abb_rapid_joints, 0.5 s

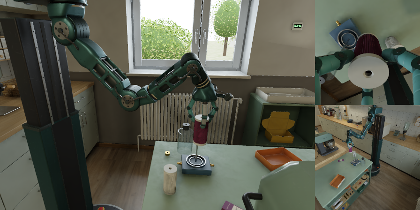R joints -8 37 93 23 -96 152, 582 116 306, 0 0 -100, -70 -71 0, 49, tips 0 -32 151, 29 17 152, -29 17 152. Torso joints 812. Base. Camera 680 -601 640, -35 87 -35, 93 38 0
MoveAbsJ [-8.4,37.1,93.0,22.7,-95.8,152.4], vmax, fine, tool0;
g_MoveTo 49.0;
Set_thumb [0.0,-31.7,151.4];
Set_index [29.1,16.8,151.9];
Set_middle [-28.7,16.6,151.8];
Set_torso [811.9];
Set_base [0.0,0.0,0.0];

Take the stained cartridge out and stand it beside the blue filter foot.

MoveAbsJ [-5.4,29.6,78.0,25.0,-76.1,140.9], vmax, fine, tool0;
g_MoveTo 34.1;
Set_thumb [0.0,-18.1,146.9];
Set_index [9.8,5.2,143.5];
Set_middle [-10.0,5.3,144.1];
Set_base [-0.2,0.0,0.0];
